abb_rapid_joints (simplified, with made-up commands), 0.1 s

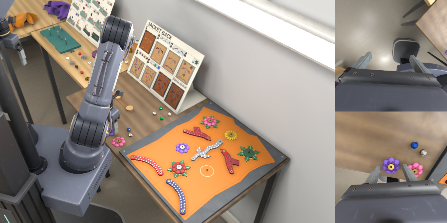R joints -14 32 -1 139 -55 23 84, 285 -146 25, 0 0 -100, -29 -96 0, 64. L joints -22 -4 -24 110 -22 74 5, 340 300 259, 0 0 -100, 0 -100 0, 110. Torso joints 502. Base. Camera -645 -695 1086, 71 21 -68, 29 -96 0
T_ROB_R: MoveAbsJ [-13.6,32.5,-1.1,138.5,-55.5,23.2,83.6], v10, fine, tool0;
T_ROB_R: g_MoveTo 64.2;
T_ROB_L: MoveAbsJ [-22.0,-3.8,-23.5,109.8,-22.5,74.4,4.8], v10, fine, tool0;
T_ROB_L: g_MoveTo 110.0;
Set_torso [501.8];
Set_base [0.0,0.0,0.0];

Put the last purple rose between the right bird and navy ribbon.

T_ROB_R: MoveAbsJ [-14.9,34.6,-3.5,138.5,-58.3,20.8,86.2], v100, fine, tool0;
Set_base [0.0,-0.2,0.0];
